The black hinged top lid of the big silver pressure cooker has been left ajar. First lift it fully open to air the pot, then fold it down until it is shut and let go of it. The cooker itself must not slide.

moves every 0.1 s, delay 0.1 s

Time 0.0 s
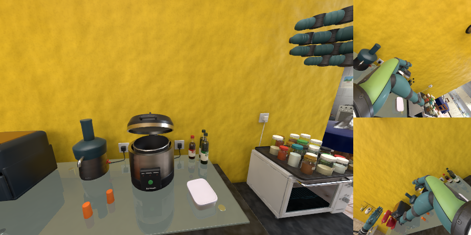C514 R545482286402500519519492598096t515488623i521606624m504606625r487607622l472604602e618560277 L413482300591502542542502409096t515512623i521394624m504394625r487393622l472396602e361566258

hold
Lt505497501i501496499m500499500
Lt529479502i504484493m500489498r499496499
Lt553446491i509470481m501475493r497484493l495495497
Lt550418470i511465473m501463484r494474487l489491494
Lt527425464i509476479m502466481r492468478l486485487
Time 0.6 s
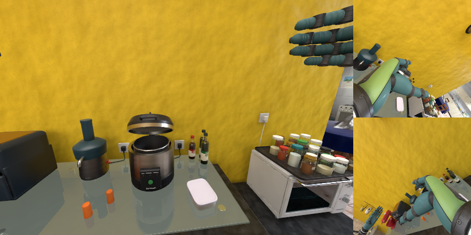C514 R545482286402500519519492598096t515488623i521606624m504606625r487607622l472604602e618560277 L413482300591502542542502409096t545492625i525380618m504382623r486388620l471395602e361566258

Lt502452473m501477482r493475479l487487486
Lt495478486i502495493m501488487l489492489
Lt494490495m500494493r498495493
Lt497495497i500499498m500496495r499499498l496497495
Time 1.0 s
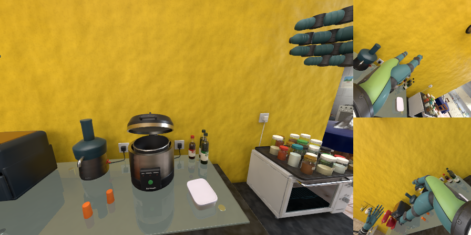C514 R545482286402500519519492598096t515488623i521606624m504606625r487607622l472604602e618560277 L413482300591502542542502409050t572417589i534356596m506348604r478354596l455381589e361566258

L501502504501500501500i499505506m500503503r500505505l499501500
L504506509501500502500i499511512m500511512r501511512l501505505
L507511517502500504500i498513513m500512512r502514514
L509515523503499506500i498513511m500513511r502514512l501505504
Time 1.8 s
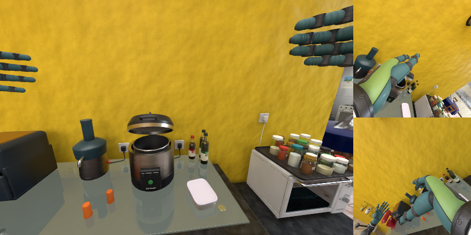C514 R545482286402500519519492598096t515488623i521606624m504606625r487607622l472604602e618560277 L419492314589511544542514410032t569412586i532370610m506360615r479370610l455393600e365574268

L517529537506499512500t496497499i499508505m500509505r501510506l500498498
L517531538506498512500t496497499i498510506m500511506r502512507l501502501
L517531536506498512500t496497499i499509505m500511506r501510505l500500499
L517532536506499513500t503502501i501493496m500494496r499491495l499500498
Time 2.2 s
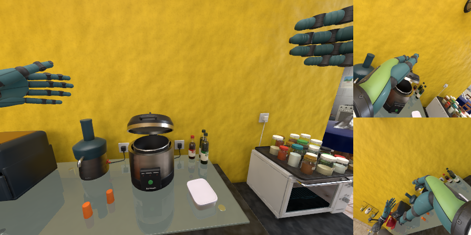C514 R545482286402500519519492598096t515488623i521606624m504606625r487607622l472604602e618560277 L427507333584524548540531414018t565410586i531381616m506371622r481382618l456393600e371586276

L517532534507499513500t504503501l499500498
L518533534507499513500
L517534533507498513500l500498497
L517535532507498513500
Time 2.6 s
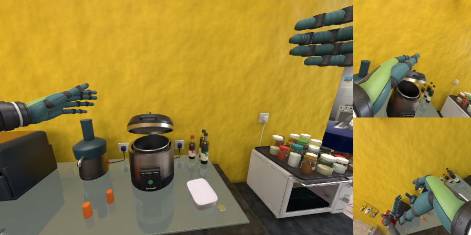C514 R545482286402500519519492598096t515488623i521606624m504606625r487607622l472604602e618560277 L433520347579535551534545417028t568412587i532373612m506365617r479372613l455394599e374592278

L518536531507498514500
L518537529507498515500
L518539528508499515500
L518539526508499515500
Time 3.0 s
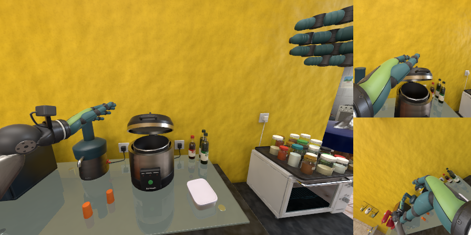C514 R545482286402500519519492598096t515488623i521606624m504606625r487607622l472604602e618560277 L440536361568545558524560424029t569412587i532372611m506364617r479371612l455392597e377600279

L518539524508498515500
L517539522508498515500
L515537518507499514500
L514534515506499513500
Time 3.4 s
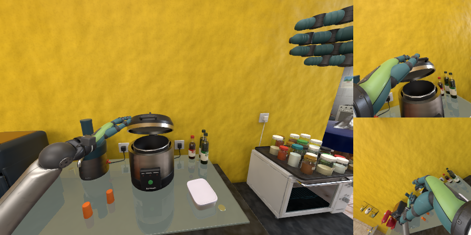C514 R545482286402500519519492598096t515488623i521606624m504606625r487607622l472604602e618560277 L448554372555552565510573432029t569412587i532372611m506364617r479371612l455392597e381607280

L511526510505499510500
L508520507504499507500
L504512504503499504500
hold
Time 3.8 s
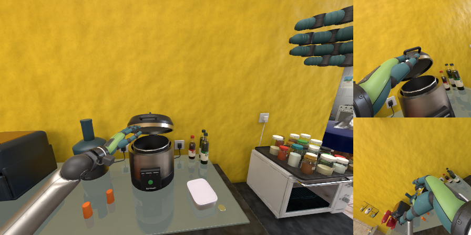C514 R545482286402500519519492598096t515488623i521606624m504606625r487607622l472604602e618560277 L452566377546555570499579438029t569412587i532372611m506364617r479371612l455392597e384612279

hold
hold
hold
L502502506
L504506513
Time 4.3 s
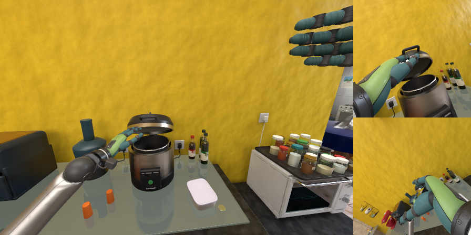C514 R545482286402500519519492598096t515488623i521606624m504606625r487607622l472604602e618560277 L452567378545555571498579439029t569412587i532372611m506364617r479371612l455392597e385613279

L506511520
L506514526500499500500
L507512530
L508507531500499500500
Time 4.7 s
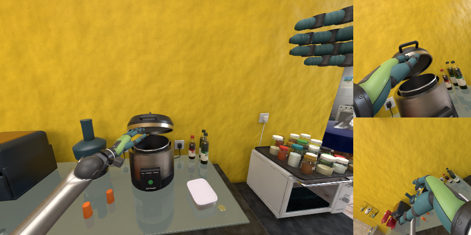C514 R545482286402500519519492598096t515488623i521606624m504606625r487607622l472604602e618560277 L455572388544555571499579439029t569412587i532372611m506364617r479371612l455392597e392615285

L506497527
L503486521500499501500
L500473518500498501500m500497499
L497462518499498501500m500494497
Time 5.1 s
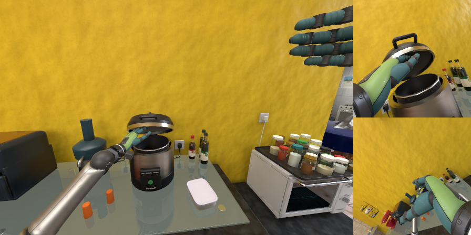C514 R545482286402501519519492598096t515488623i521606624m504606625r487607622l472604602e618560277 L457570399543556571499579438027t569412587i532372611m505368620r479371612l455392597e397611294

L496456521499497502500m500494496
L495453524499496502500m501493495
L494453528499496502500i500500499m501492494
L494455531500496502500m502489492
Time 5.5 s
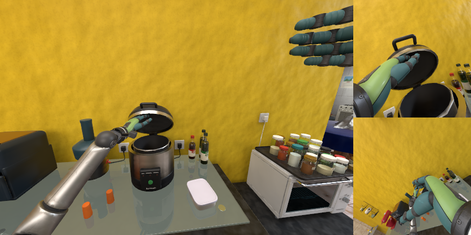C514 R545482286402501519519492598096t515488623i521606624m504606625r487607622l472604602e618560277 L456556408539559571500577436026t569412587i532372611m504370622r479372613l455392597e401601303

L494462536500495502500m502488491r500499499
L494467540500495502500m501487490
L494473540500495502500m500486489r500498498
L495479538500496502500m500486489
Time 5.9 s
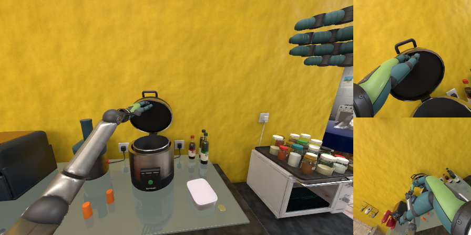C514 R545482286402500519519492598096t515488623i521606624m504606625r487607622l472604602e618560277 L453540424533562571502575434026t569412587i532373611m507369621r480373613l455392597e412585314

L496487533501496502500m499486489
L497493527501497501500m499486489
L498498521r500498499
L499501516501498500500r500500501
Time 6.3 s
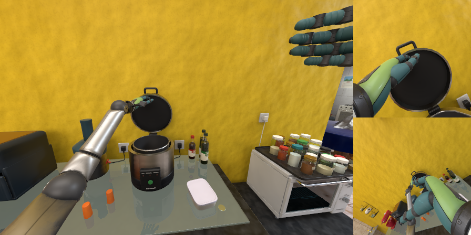C514 R545482286402500519519492598096t515488623i521606624m504606625r487607622l472604602e618560277 L451535439529564571503574432028t569412587i532373611m507365618r480371611l455392597e423571320

L500501509r500501501
Lm498492493
Lm498493494
Lm497493495
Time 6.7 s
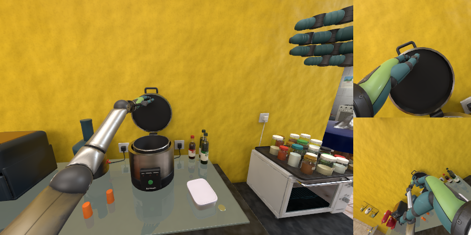C514 R545482286402500519519492598096t515488623i521606624m504606625r487607622l472604602e618560277 L451535443528564572504574433031t569412587i532373611m507360614r480372612l455392597e426568321

L499500500m497494496
L499500504500499500500m497495496
L500501506m497496497
L502503498m497497497
L503501488499499500500m497498498
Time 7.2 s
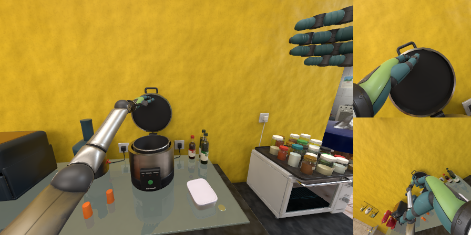C514 R545482286402500519519492598096t515488623i521606624m504606625r487607622l472604602e618560277 L451535444527563573504574433031t569412587i532373611m506359614r480372612l455392597e427566322

L503492483499497500500m499501500
L503480485499496500500m501505504
L500473498500495500500m502504503
L498471512500495500500m502504503
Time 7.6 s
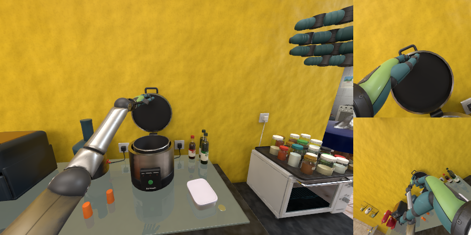C514 R545482286402500519519492598096t515488623i521606624m504606625r487607622l472604602e618560277 L452531439524564573507574433031t569412587i532373611m503360614r480372612l455392597e425569321

L499483522501496500500
L501497523
L501509516
L501513507
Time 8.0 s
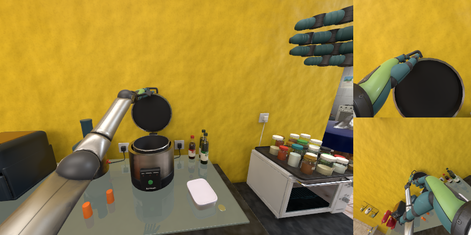C514 R545482286402500519519492598096t515488623i521606624m504606625r487607622l472604602e618560277 L452524446520563575511574434029t569412587i532373611m505363617r480372612l455392597e434555322

L502514501
L502513499499500500500
L503514499i500501501
L503516499498501500500i500503503r500503502
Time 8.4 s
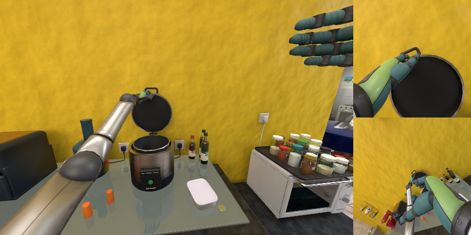C514 R545482286402500519519492598096t515488623i521606624m504606625r487607622l472604602e618560277 L452528447520563575511575435032t569412587i532370609m505360615r479369610l455392597e434558322

Li500505504m500506505r500505503
Li500508506m500509507r501507505
L502511502i500510507m500511508r501508506
Li500512508m501512509r501509506
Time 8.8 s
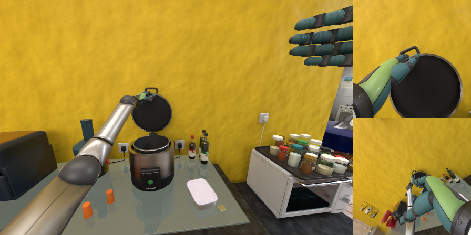C514 R545482286402500519519492598096t515488623i521606624m504606625r487607622l472604602e618560277 L453529447521562576511576436035t569412587i531367607m505357613r479367609l455392597e433561322

Li500513509m501513509r501510507
Li500513509m501514509r501510507
L502513501i500513509m500515509r501510507
L503515496496501501500i500514508m500515509r501510506
L504517491i500514508r501510506e487516499
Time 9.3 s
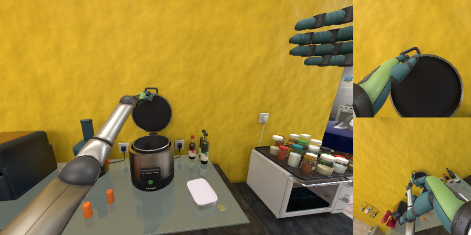C514 R545481286402500519519492598096t515488623i521606624m504606625r487607622l472604602e618560277 L452528446521561577511576436032t569412587i532370609m505360615r479370611l455392597e433561323

L505519486m501515509
L505519483i500513508
L505519482m500515509
L505519484494502501500i500513507m500516509r501509506
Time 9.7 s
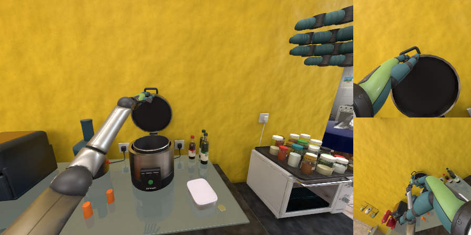C514 R545481286402500519519492598096t515488623i521606624m504606625r487607622l472604602e618560277 L453529437520560577510577437030t569412587i532372611m506361616r479371612l455392597e424572321

L504518488m500516509
L504517493m500516509
L504517499i500510506
Lm499515509r501507504
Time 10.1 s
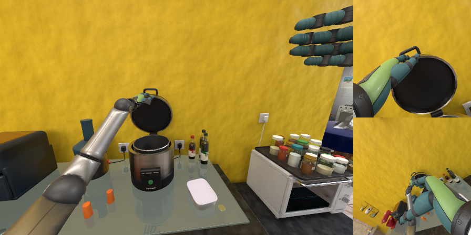C514 R545481286402500519519492598096t515488623i521606624m504606625r487607622l472604602e618560277 L454530432521560577510577437028t569412587i532375612m506363616r479373613l455392597e421575320

Li500509505r501507503
Li500508505r501506503
L502513505m499516509
L500508503i500508504
L499500500495500502500i499507504m499516509r500505503
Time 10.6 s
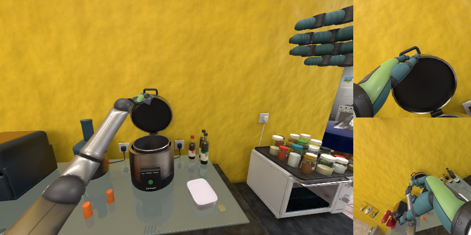C514 R545481286402500519519492598096t515488623i521606624m504606625r487607622l472604602e618560277 L454530432521561577509577437028t569412587i532375613m506364617r480374613l455392597e421576320

L500491496495500504500i499505503r500503502
L505480492495500505500i500502501m499512507r500499500
L512469490495501506500i500497498m500508504r500495497
L515466496495501505500i500493496m500493496r500495497
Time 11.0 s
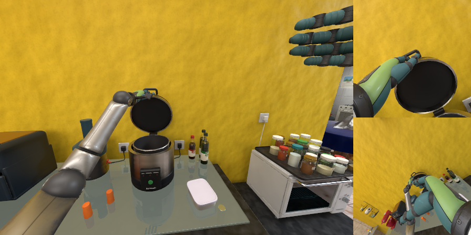C514 R545482286402500519519492598096t515488623i521606624m504606625r487607622l472604602e618560277 L455523429517565574505574433018t569412587i531380616m505377625r480376615l455392597e422570320

L511472510493500503500i500493496m500487493
L507479521492499501500m500488493
L504493521494499501500m500493496r500499499
L501509515497499501500
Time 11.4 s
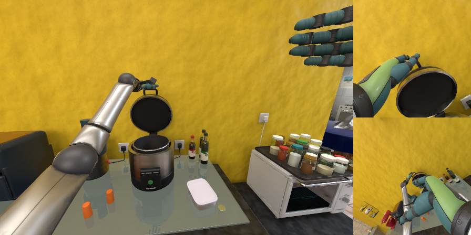C514 R545482286402500519519492598096t515488623i521606624m504606625r487607622l472604602e618560277 L459512433515573566502567426028t569412587i531373611m505365619r480372613l455392597e433551321

L500514504496499501500
L503511490493500501500
L504508475491501501500
L503510465490502501500r500505504
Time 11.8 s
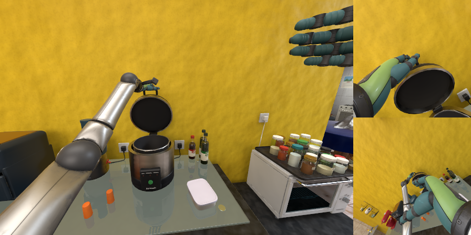C514 R545482286402500519519492598096t515488623i521606624m504606625r487607622l472604602e618560277 L460517432513578561502561421031t569412587i531370610m505363617r479367609l455392597e436548321

L503514458490502501500m501501500r501506505e475522500
L504519455490502501500i501504502r501507506e474523499
L504525453490502501500m501502501r501508506
L504529453490502501500i501504503r501509506
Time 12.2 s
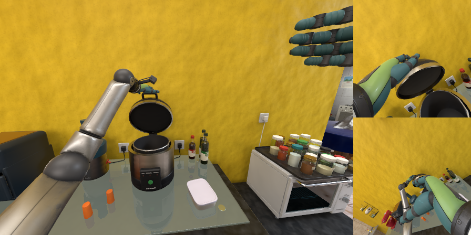C514 R545482286402500519519492598096t515488623i521606624m504606625r487607622l472604602e618560277 L461521413513585551499552414031t569412587i532371610m506363616r479367609l455392597e426557321

L504532456490502501500i500504503r501509506
L504535459491501501500r501508505
L503537461492501501500i499504502
L503539461i499503502
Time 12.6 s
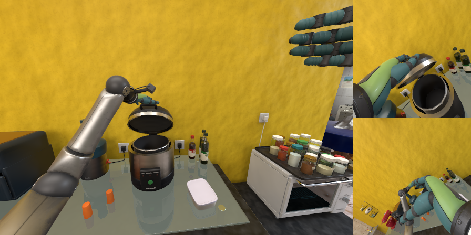C514 R545482286402500519519492598096t515488623i521606624m504606625r487607622l472604602e618560277 L463534393513590543497543410029t569412587i532373611m506364617r480375615l455392597e417569319

L503542465497502500500r500499500
L503545468r499496498e477533485
L502545472r499496497
L502544476499501500500i499501501r500497497
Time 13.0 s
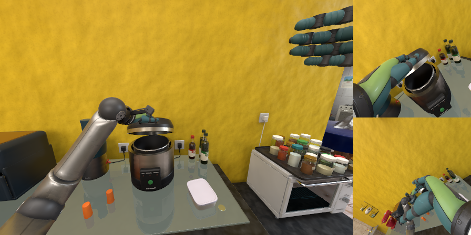C514 R545482286402500519519492598096t515488623i521606624m504606625r487607622l472604602e618560277 L465555377514591540495541409028t569412587i532374612m506364617r479373614l455392597e406586312

L502540481
L502536486500501500500i499500500r500499499
L501531490
L501528492i500500499
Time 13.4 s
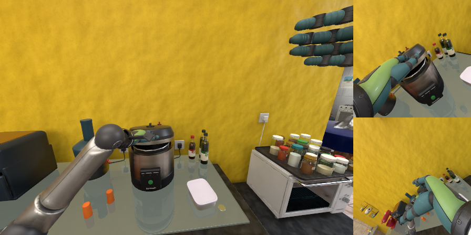C514 R545482286402500519519492598096t515488623i521606624m504606625r487607622l472604602e618560277 L466570371514591540494541409028t569412587i531374612m506364617r480372612l455392597e401595306

L500524494500500500500i501499499
L500520496
L500516497
L501514498
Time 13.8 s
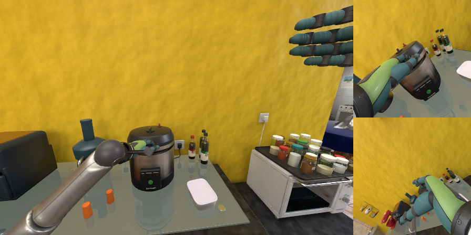C514 R545482286402500519519492598096t515488623i521606624m504606625r487607622l472604602e618560277 L466580369514590540494541409029t569412587i532373611m506364617r479372612l455392597e398602300

L501514499500501500500
L500515500r500501501
L500516500499500500500m499500500
L501518501i499505504m499502501r500504503
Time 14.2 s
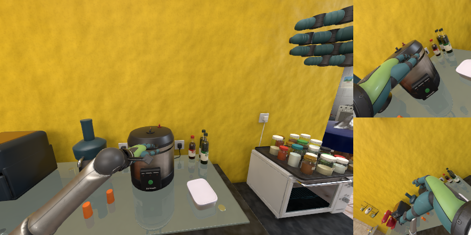C514 R545482286402500519519492598096t515488623i521606624m504606625r487607622l472604602e618560277 L466584368515589543494544410032t569412587i532368607m506361616r479368609l455392597e396605297

L501521501i499507506m499503502r500506505
L500522501i499509507m499505504r500508507
L500520502i499512509m499507505r500511508
Li498513509m499508506r500513509
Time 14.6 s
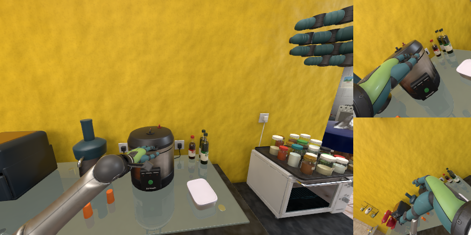C514 R545481286402500519519492598096t515488623i521606624m504606625r487607622l472604602e618560277 L466587368515588545494547412034t569412587i533367607m506360614r479365608l455392597e394607295

Li498513509r500513508
L501513501i498514509m500507505r500513508
L501513501i498509507m500502502r500508506l499496498
L501509501i499502502m500493495r499500500l498492493
L501502501i500498499m500489491r498496497l497491492
L501491501i500498498m500490490r498496496l498494494
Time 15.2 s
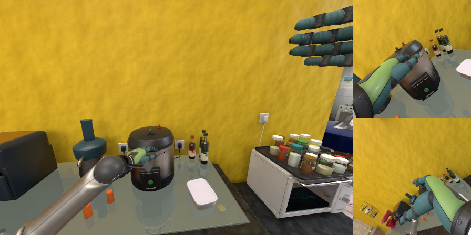C514 R545481286402500519519492598096t515488623i521606624m504606625r487607622l472604602e618560277 L466587368515588545494547412034t569412587i533367607m505359615r479367609l454388594e394607294

L499480499495500500500i500498498m500495494r499495496
L495470491495500498500i500496496m500499498r500495496
L491465482495500496500i501496496r501497497e497480509
L486466476494501494500i501497497
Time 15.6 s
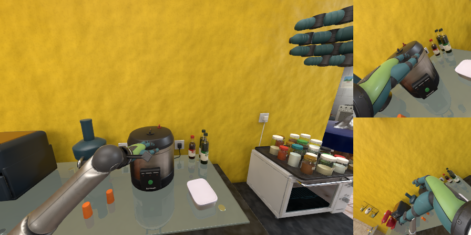C514 R545482286402500519519492598096t515488623i521606624m504606625r487607622l472604602e618560277 L465578365517591539494540409040t569412587i533363604m505351606r477360603l452382588e396600299

L481468471493501493500
L477473470493501493500i500499499r500497496
L476478472494502494500e479486488
L477484476495502495500e473482482
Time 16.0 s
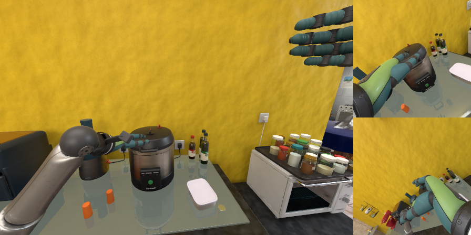C514 R545482286402500519519492598096t515488623i521606624m504606625r487607622l472604602e618560277 L457565352527591530497532405041t569412587i533361601m505351606r478362605l452382588e389594297

L478487480496501496500e476485482
L483490485497501497500e485492487
L488494490497501498500r499496496e487493488
L493497494e490493491
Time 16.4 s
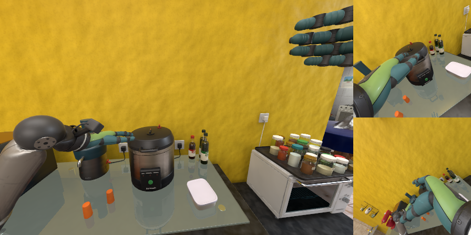C514 R545482286402500519519492598096t515488623i521606624m504606625r487607622l472604602e618560277 L449560345532591525496528404041t569412587i533361601m505351606r478361605l452382588e382590291

Lr499497497e495496496
Lr500500499
Lr500501501
hold
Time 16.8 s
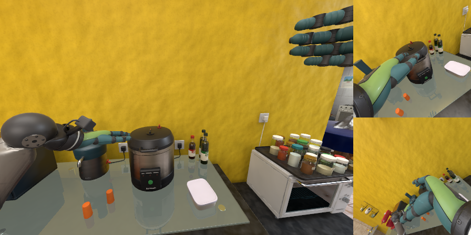C514 R545482286402500519519492598096t515488623i521606624m504606625r487607622l472604602e618560277 L447559343533591524496526404041t569412587i533361601m505351606r478358601l452382588e379588289

hold
hold
hold
hold
